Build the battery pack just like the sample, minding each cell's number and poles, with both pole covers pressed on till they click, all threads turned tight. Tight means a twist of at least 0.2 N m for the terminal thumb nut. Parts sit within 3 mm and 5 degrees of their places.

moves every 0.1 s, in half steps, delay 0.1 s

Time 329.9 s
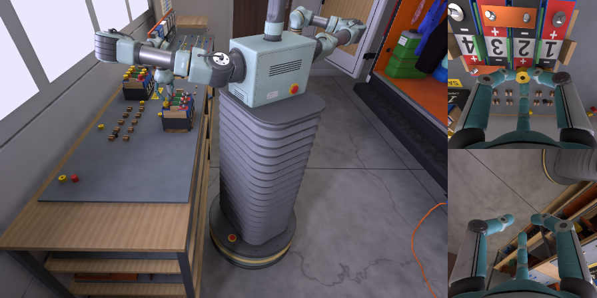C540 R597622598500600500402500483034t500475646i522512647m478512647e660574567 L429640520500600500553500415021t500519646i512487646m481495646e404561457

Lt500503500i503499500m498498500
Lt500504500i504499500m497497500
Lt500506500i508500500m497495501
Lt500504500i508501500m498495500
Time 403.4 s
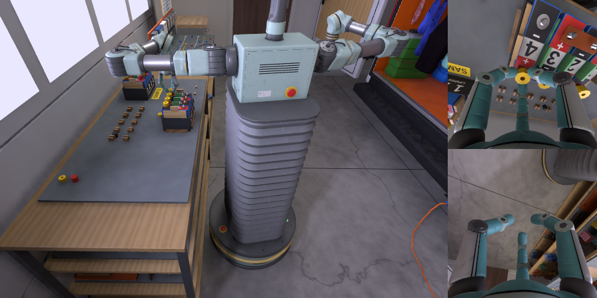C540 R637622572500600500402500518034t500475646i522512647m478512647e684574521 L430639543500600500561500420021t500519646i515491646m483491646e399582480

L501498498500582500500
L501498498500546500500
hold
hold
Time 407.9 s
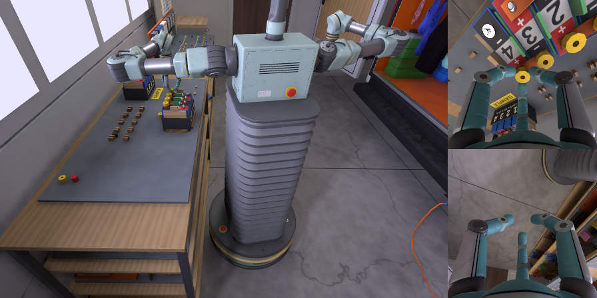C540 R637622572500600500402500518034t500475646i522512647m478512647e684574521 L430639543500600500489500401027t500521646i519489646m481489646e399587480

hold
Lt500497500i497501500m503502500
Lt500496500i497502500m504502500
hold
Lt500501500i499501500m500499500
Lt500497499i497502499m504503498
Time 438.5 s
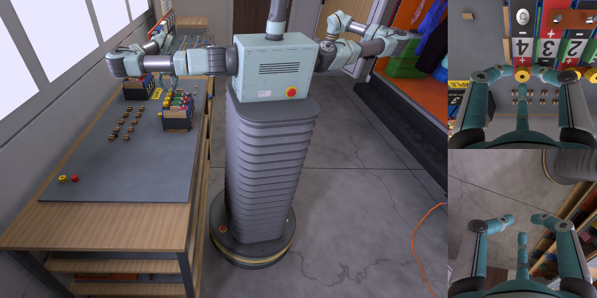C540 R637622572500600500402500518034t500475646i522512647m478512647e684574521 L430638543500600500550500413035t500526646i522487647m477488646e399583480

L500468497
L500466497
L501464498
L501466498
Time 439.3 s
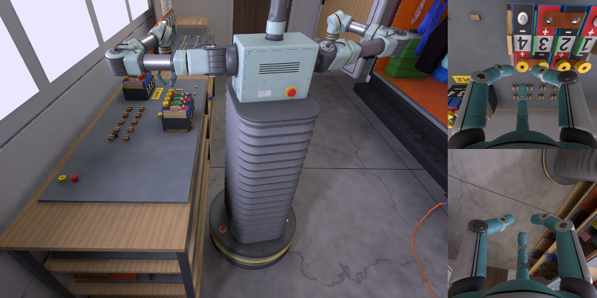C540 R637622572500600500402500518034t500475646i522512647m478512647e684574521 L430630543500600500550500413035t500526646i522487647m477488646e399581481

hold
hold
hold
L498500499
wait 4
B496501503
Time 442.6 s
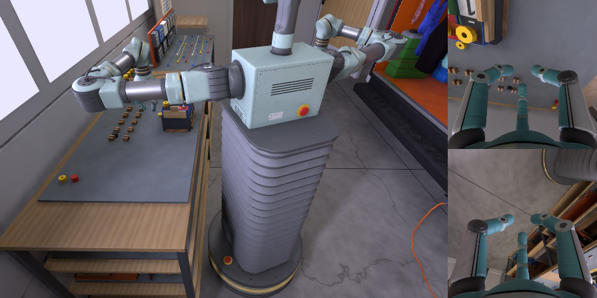C540 R617622549500600500400500499034t500475646i522512647m478512647e673574508 L417631480500600500572500430036t500526646i522487647m477488646e401581412

L440522447500412500500
L432524441500402500500
L432524438500396500500
L429524439502396501500
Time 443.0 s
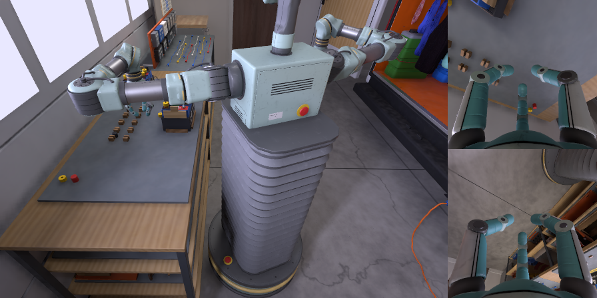C540 R617622549500600500400500499034t500475646i522512647m478512647e673574508 L408634473500600500594500466036t500526646i522487647m477488646e403578402

L430526440502396501500
L430526440500396500500
L432526438500394500500
L432526438500394500500e517490460
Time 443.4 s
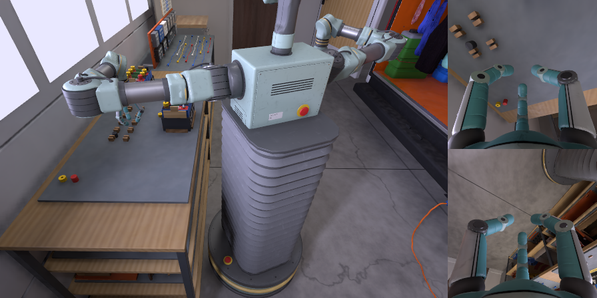C540 R617622549500600500400500499034t500475646i522512647m478512647e673574508 L397638464500600500597500523036t500526646i522487647m477488646e406574393

L432526438500396500500
L430524440500396500500
L430524440499396502500
L430524440499396502500
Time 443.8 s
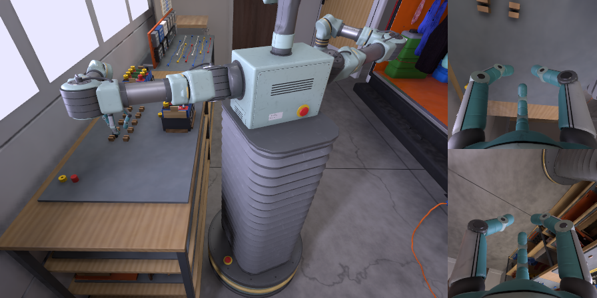C540 R616622549500600500400500499034t500475646i522512647m478512647e673574509 L386643454501600500569499572036t500526646i522487647m477488646e408572388

L430526440499396502500
L432526438502396501500
L432526438502396501500e503510490
L432524438502396501500
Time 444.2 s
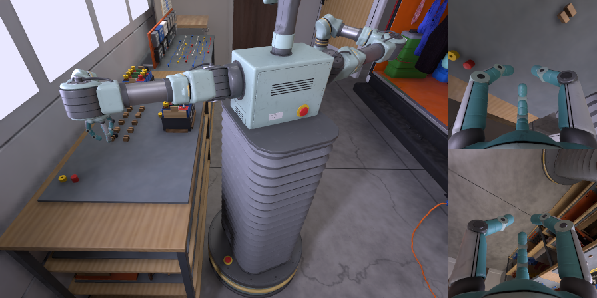C540 R616622549500600500400500499034t500475646i522512647m478512647e673574509 L373648444500600500512500599036t500526646i522487647m477488646e410572386

L430524440499396502500
L430526440499396502500
L432526441500396500500
L432524441500396500500
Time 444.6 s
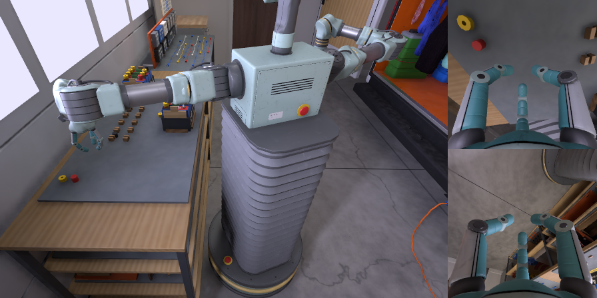C540 R616622549500600500400500499034t500475646i522512647m478512647e673573508 L364652436500600500463500593036t500526646i522487647m477488646e409574386

L433524439500394500500
L432524438499394502500
L432526438499396502500
L430526440499396502500
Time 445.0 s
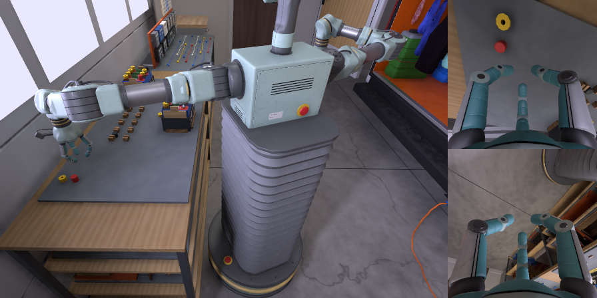C540 R616622549500600500400500499034t500475646i522512647m478512647e673573508 L353656426500600500418500558036t500526646i522487647m477488646e408576390

L432524441500398500500
L438522446500406500500
L448518453499420502500
L465514467499446502500
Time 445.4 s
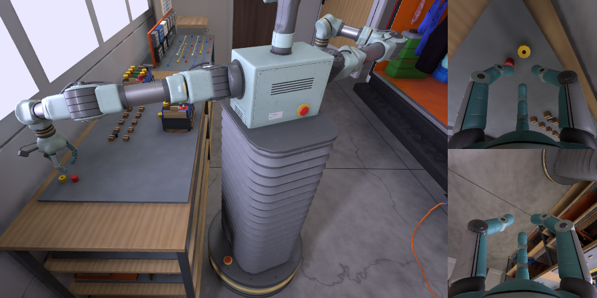C540 R616622549500600500400500499034t500475646i522512647m478512647e673573508 L342661417501600500400501507036t500526646i522487647m477488646e404580398

L482510481499470502500
L496508492
hold
L503502500
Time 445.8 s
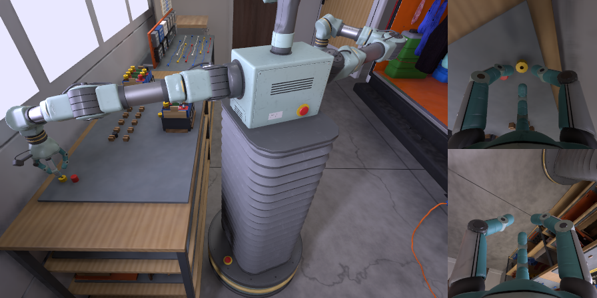C540 R616622549500600500400500499034t500475646i522512647m478512647e673573508 L338663414501600500401501488036t500526646i522487647m477488646e403581401

hold
hold
hold
L501496498
hold
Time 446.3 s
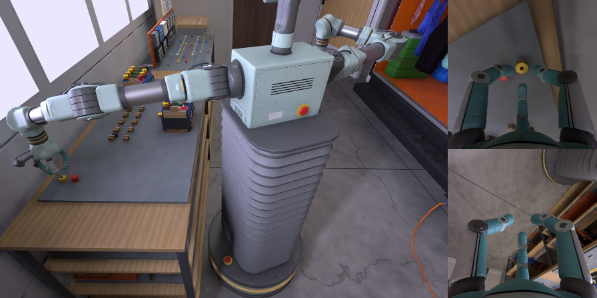C540 R616622549500600500400500499034t500475646i522512647m478512647e673573508 L338663414500600500401500489036t500526646i522487647m477488646e403582401

L501506498
L504524498502500501500
L504540498
L504548498
L503540500
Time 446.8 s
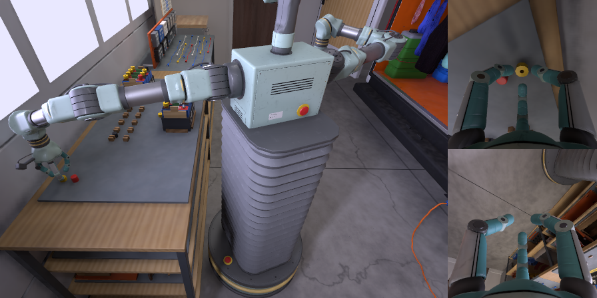C540 R616622549500600500400500499034t500475646i522512647m478512647e673573508 L338668414500600500401500489036t500526646i522487647m477488646e403583403

L503524500
hold
hold
L502498497
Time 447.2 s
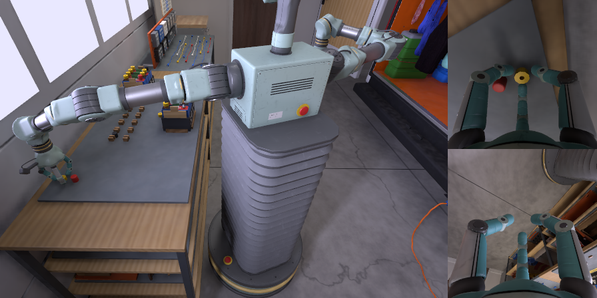C540 R616622549500600500400500499034t500475646i522512647m478512647e673573508 L339672414500600500401500489036t500526646i522487647m477488646e403585404

hold
hold
Lt500496500i496502500m503501500
Lt500495500i496503500m504502500
Li496503500
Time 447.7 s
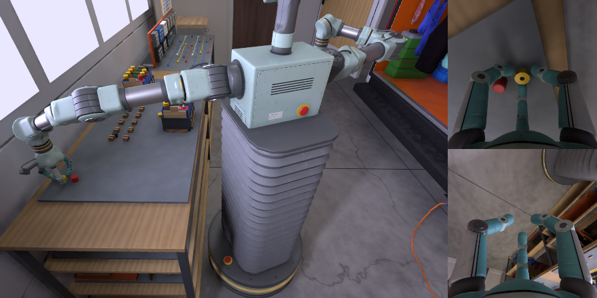C540 R616622549500600500400500499034t500475646i522512647m478512647e673573508 L338672414500600500401500489029t500522646i519489647m480489646e403585404

Lt500495500i496503500m504502500
Lt500495500i495503500m504502500
hold
Lt500499500i498501499m501500500
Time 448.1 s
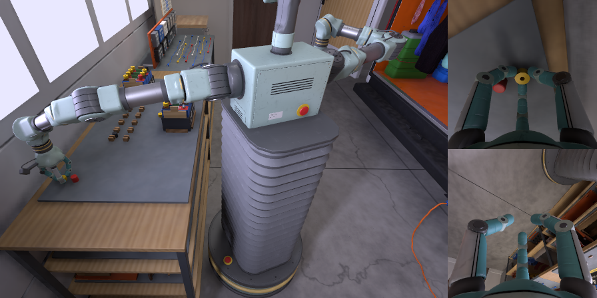C540 R616622549500600500400500499034t500475646i522512647m478512647e673573508 L339672414500600500401500489023t500519647i516491647m482490647e403585404

Lt500497498i494503497m505503498
Lt500493496i490505494m509505495
Lt500491496i489506494m511506494
L503496500t500492497
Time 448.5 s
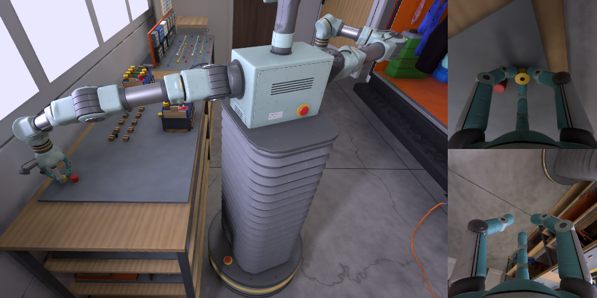C540 R616622549500600500400500499034t500475646i522512647m478512647e673573508 L338672414500600500401500489021t500518646i515491646m483490646e403585404

L503494500t500493497
L503490500
L501482498
L503474500
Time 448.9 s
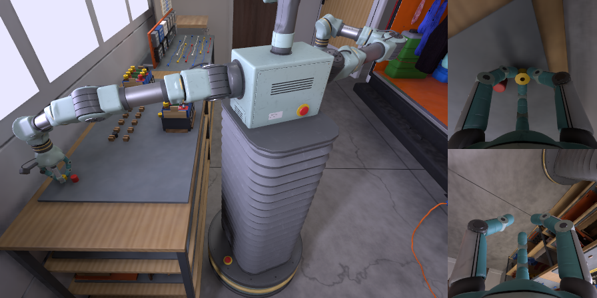C540 R616622549500600500400500499034t500475646i522512647m478512647e673573508 L339671414500600500401500489021t500518646i515492646m483490646e403585404

L506460502
L515450510500498500500
L540444534500492500500e516468444
L565444559500488500500e523466429
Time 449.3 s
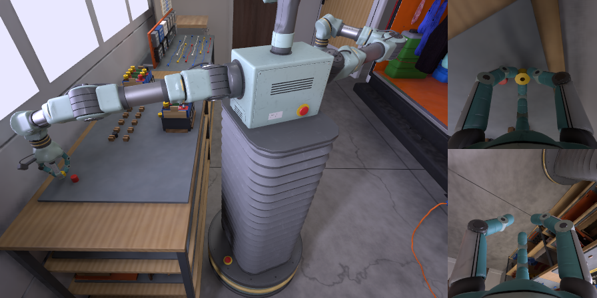C540 R616622549500600500400500499034t500475646i522512647m478512647e673573508 L340665416500600500401500487021t500518646i515492646m483490646e404581399

L593446586500482500500e527470430
L610446600500478500500e526476441
L620448610500476500500
L623450612500476500500
